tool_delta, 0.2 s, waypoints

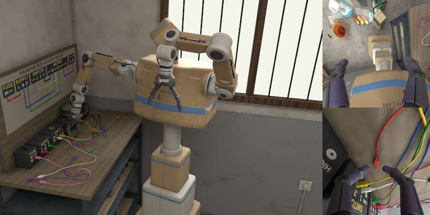R -537 945 1777, -14 95 -26, 88 0 -47, 29, tips 0 -23 146, 0 22 147. L 31 529 1301, 0 100 0, -90 0 44, 126, tips 0 75 146, 0 -74 147. Base. Camera 981, 1 38 92, 100 -3 0

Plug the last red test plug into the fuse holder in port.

R506500519500500498483t500508500i500490500 L500500501500500500500 B500500500
